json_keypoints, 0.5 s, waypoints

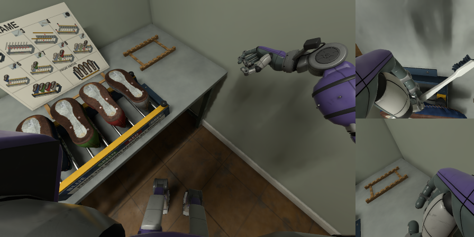R 544 -182 192, -13 81 -57, 99 12 -5, 13, tips 17 27 107, 17 67 108, 6 44 74, -10 40 66. L 94 642 156, 91 -35 -24, 37 38 85, 0, tips 15 -38 124, 20 -53 125, 3 -52 124, -12 -51 121. Base. Head 6 63. Camera 132 6 535, 45 5 -89, 10 -100 0
{"right": {"points": [559.3, -279.4, 261.1, 527.7, -184.3, 193.2, 560.2, -180.4, 191.5], "thumb": [17.1, 27.4, 106.6], "index": [17.4, 66.6, 107.9], "middle": [6.4, 43.7, 74.3], "ring": [-10.0, 40.3, 66.1]}, "left": {"points": [-14.5, 684.0, 184.8, 97.8, 645.4, 164.9, 90.4, 637.8, 147.9], "thumb": [15.2, -38.0, 123.6], "index": [20.2, -52.6, 125.0], "middle": [2.6, -51.8, 124.2], "ring": [-12.4, -51.5, 120.7]}, "base": [0.0, 0.0, 0.000], "head": [0.100, 1.099]}

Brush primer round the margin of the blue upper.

{"right": {"points": [559.2, -278.8, 261.2, 527.6, -183.7, 193.2, 560.1, -179.8, 191.5], "thumb": [17.1, 27.5, 106.6], "middle": [6.4, 43.8, 74.4], "ring": [-10.0, 40.3, 66.2]}, "left": {"points": [-14.6, 684.5, 184.5, 97.7, 645.9, 164.6, 90.3, 638.3, 147.6], "thumb": [17.8, -73.1, 104.6], "index": [19.3, -29.0, 112.2], "middle": [4.0, -44.9, 121.3], "ring": [-12.2, -49.7, 119.9]}, "base": [16.6, -27.0, -0.002], "head": [0.100, 1.098]}
